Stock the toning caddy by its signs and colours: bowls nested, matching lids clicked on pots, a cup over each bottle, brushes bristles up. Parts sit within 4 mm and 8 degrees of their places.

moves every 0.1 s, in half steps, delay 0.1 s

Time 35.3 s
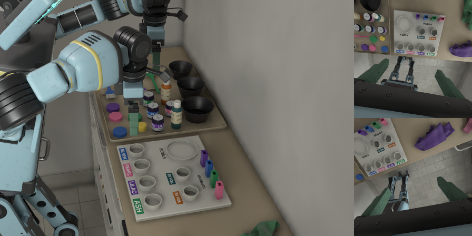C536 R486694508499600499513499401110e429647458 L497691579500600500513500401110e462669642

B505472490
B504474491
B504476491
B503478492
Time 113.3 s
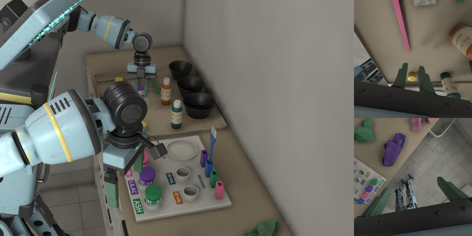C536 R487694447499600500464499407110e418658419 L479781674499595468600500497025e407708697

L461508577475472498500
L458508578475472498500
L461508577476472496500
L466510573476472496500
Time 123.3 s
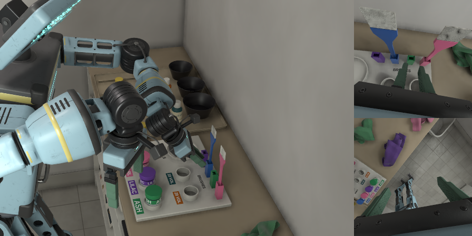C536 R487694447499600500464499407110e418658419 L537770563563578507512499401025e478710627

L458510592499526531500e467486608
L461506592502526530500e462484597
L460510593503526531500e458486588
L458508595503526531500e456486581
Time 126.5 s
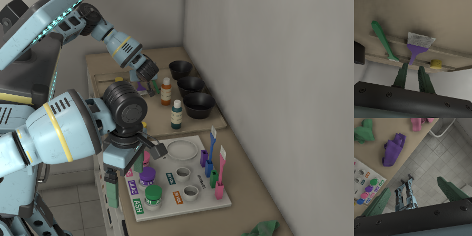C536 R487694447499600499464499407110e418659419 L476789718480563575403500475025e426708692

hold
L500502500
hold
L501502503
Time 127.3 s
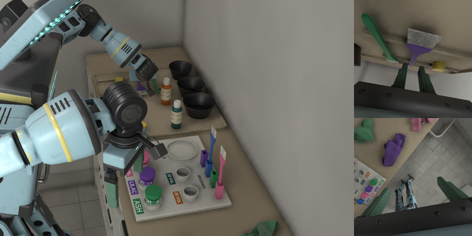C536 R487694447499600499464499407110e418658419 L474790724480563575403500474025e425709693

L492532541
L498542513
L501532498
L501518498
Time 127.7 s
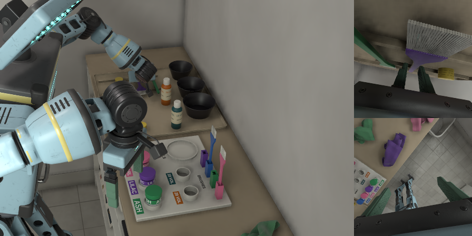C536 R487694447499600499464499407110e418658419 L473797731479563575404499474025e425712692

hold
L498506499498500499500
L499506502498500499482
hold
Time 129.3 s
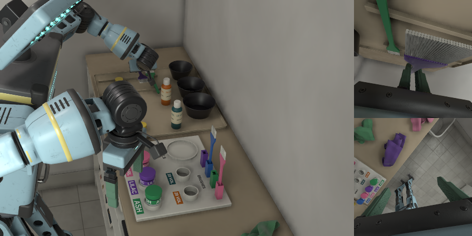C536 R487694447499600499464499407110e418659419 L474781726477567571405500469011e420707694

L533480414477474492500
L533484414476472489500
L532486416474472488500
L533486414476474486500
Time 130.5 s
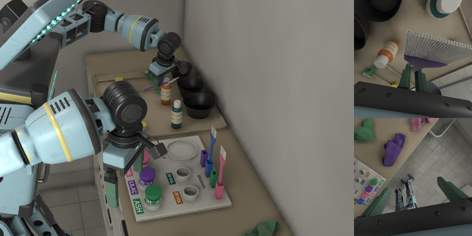C536 R487694447499600499464499407110e418658419 L497769671481597514440500420011e435703688

L538484417484474477500
L540482418485474476500
L540482418488474475500
L542482420489474476500
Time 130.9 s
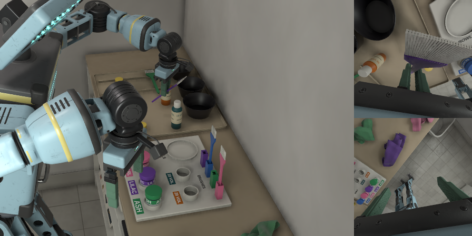C536 R487694447499600499464499407110e418658419 L507765650499600500460500408011e439702686

L542482420489472476500
L542482420491472474500e523492484
L539482420492474473500
L540478421494474472500
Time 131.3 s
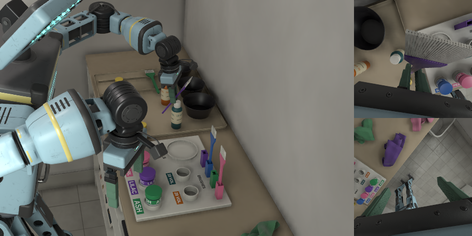C536 R487694447499600499464499407110e418658419 L515761635516599496477500403011e443701683

L540480421496472473500
L542480422497472472500
L542480422497472472500
L542478422499472473500e551492452
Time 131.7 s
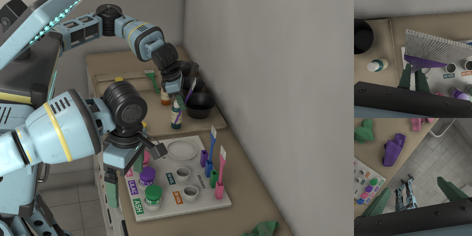C536 R487694447499600499464499407110e418658419 L524757618536593499497500400011e451701677

L540478426502474472500e555490443
L540480426503474473500e555494436
L539488427503472473500e553502427
L534504434504474476500e548510424
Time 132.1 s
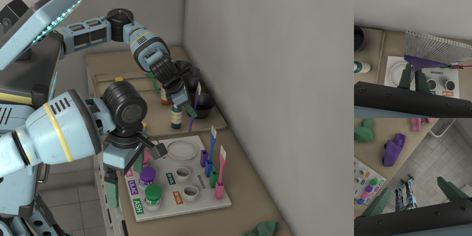C536 R487694447499600499464499407110e418659419 L532753602553584509517500401011e462700665

L520530458503484485500e530520448
L508544484502494494500e513524477
L502534501
hold
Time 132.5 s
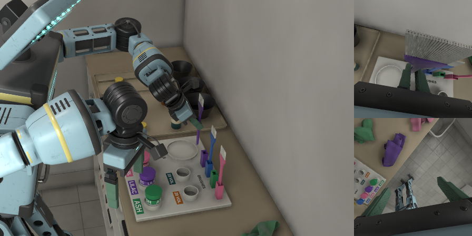C536 R487694447499600499464499407110e418658419 L536759594560579516527500404011e470703654

hold
L498500499
L502502497
L514504483499500502500
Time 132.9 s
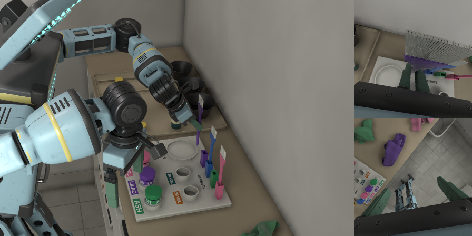C536 R487694447499600499464499407110e418658419 L536759594560578516527500404011e470704654

L526506472
L532514478499500502500
L530522491
L519524501
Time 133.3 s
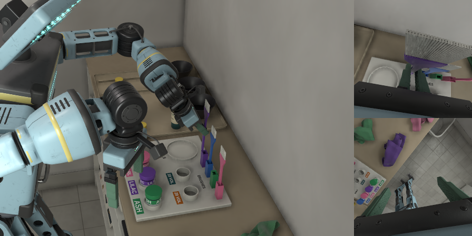C536 R487694447499600499464499407110e418658419 L542762590559579516527499404011e472705648

L506524502
hold
L500504500
hold
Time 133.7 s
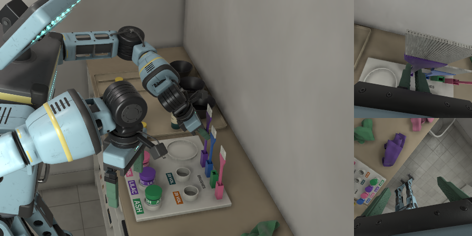C536 R487694447499600499464499407110e418658419 L543766590559579516527499404011e473708647

hold
L500516500
L500534500e499512497
L500544500e501516496
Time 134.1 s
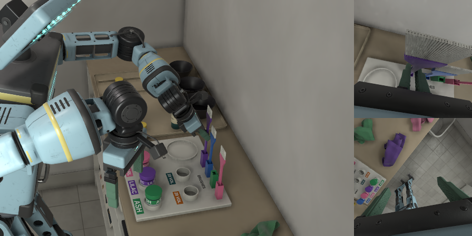C536 R487694447499600499464499407110e418658419 L543768590559579516527499404011e473709647

L500544500
L500542500
L500532500
L500520500
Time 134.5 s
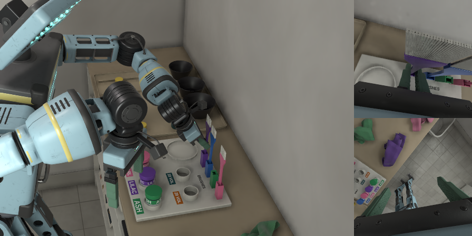C536 R487694447499600499464499407110e418658419 L543777590559579516527499404011e473713646

hold
hold
hold
hold
L500502500500500500514
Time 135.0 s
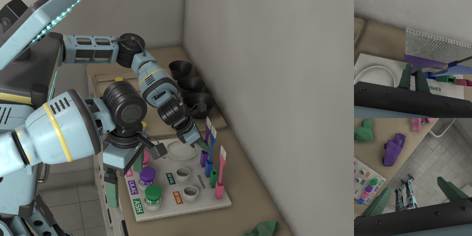C536 R487694447499600499464499407110e418658419 L543779590559579516527499404011e473714645

hold
hold
L502498501
L491486499
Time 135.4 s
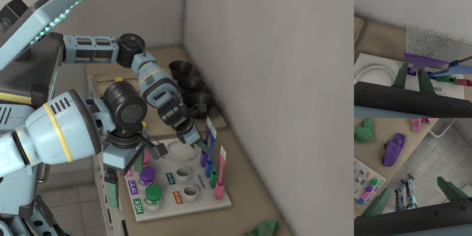C536 R487694447499600499464499407110e418658419 L543779590559579516527499404025e473715645

L474466495
L458446494499500502500e496468521
L449430497498500503500e492458526
L442448519498498511522e482466541
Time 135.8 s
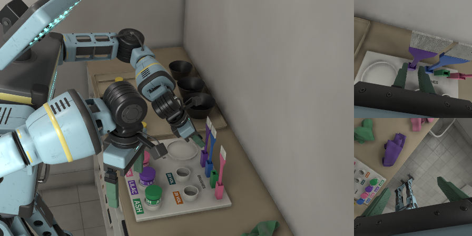C536 R487694447499600499464499407110e418658419 L537770589558580515527499404025e472711648

L434488552495498518500e469484561
L429522575493496524500e456500577
L426532583494496527500e448506578
L427530581494496527500e444504573
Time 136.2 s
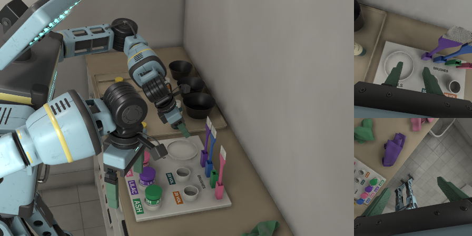C536 R487694447499600500464499407110e418659419 L523768601547587513529499404047e466707660

L425532580491496528500e438504572
L426532578491496528500e436504568
L427530581492496526500e432502563
L427530581494496527500
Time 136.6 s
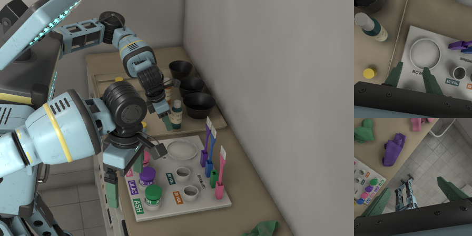C536 R487694447499600500464499407110e418659419 L506775618528596508532499405047e452708676

L427528581492496526500
L426530578492496526500
L426530578492496526500
L441534564493496522500
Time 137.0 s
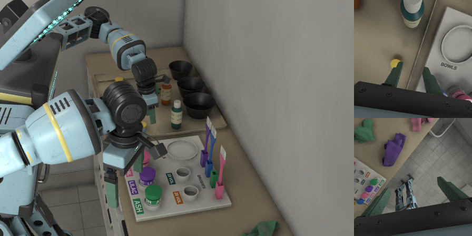C536 R487694447499600500464499407110e418659419 L490781636509600503534500406047e436709688

L465540539496498514500
L486534517
L497516505501500503500
L500504500
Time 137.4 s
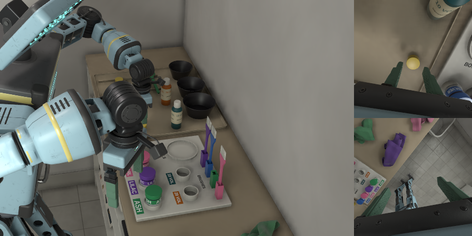C536 R487694447499600499464499407110e418659419 L483788643500600500536500407047e428710691

hold
hold
L502520501
L502542501498500499500
L502552501e512512493
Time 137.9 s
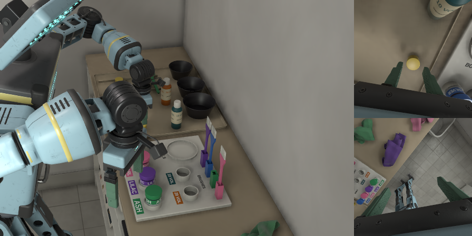C536 R487694447499600499464499407110e418659419 L483790643500600500536501407047e428711691

L500546500
L503528499
L498514499
L500504500
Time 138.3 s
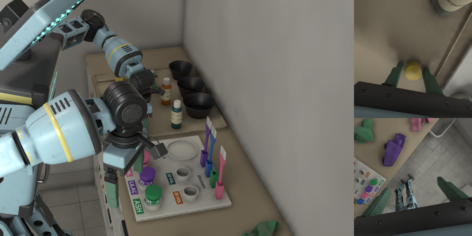C536 R487694447499600499464499407110e418659419 L483799643500600500536500407047e430714690

hold
L500500500500500500486
hold
hold
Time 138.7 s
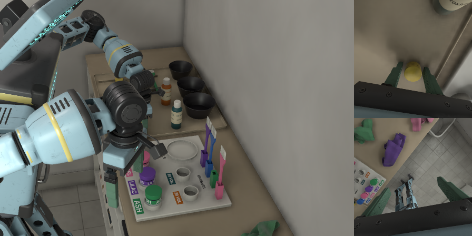C536 R487694447499600499464499407110e418659419 L483800643500600500536500407043e430714690

hold
hold
L500500500500500500497
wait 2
L500476500
L500450500
L500424500
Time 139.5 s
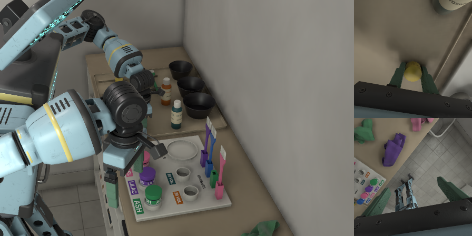C536 R487694447499600499464499407110e418659419 L483796643500600500536500407035e429712691

L503412499
L519408503
L536414507e512470496
L558430510e529474488
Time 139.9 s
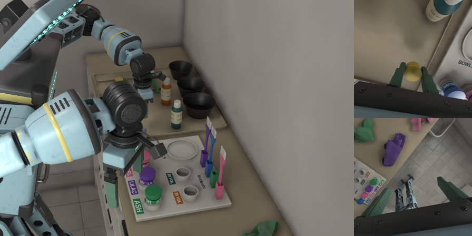C536 R487694447499600499464499407110e418659419 L485780643501600500536499407035e427708692

L578444513e545480479
L584454515
L585454516
L585460516
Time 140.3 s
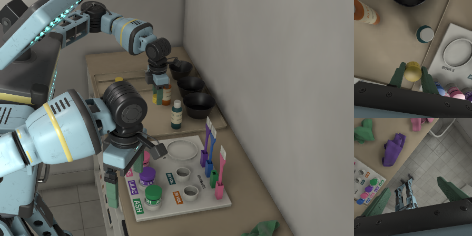C536 R487694447499600499464499407110e418658419 L500767646500600500536499407035e436703688

L581470515
L553498511
L523526506
L505526503
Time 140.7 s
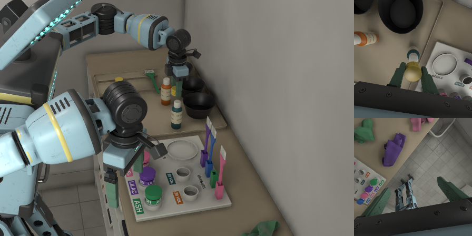C536 R487694447499600499464499407110e418658419 L516761649500600499536499407035e446702681

hold
L500500500
hold
L500504500
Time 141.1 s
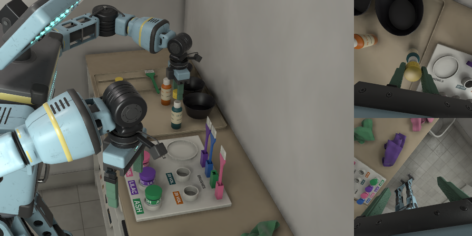C536 R487694447499600499464499407110e418658419 L517764650500600500536500407035e446703681

L501516498
L501528498
L500534500e504506498
L500532500
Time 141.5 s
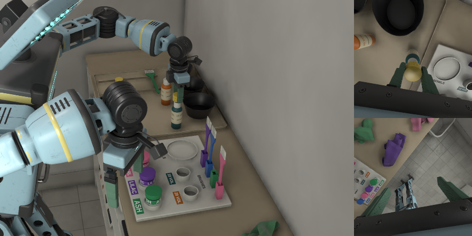C536 R487694447499600499464499407110e418658419 L517769649500600500536500407035e447705681

L500528500
L500524500
L500514500
hold
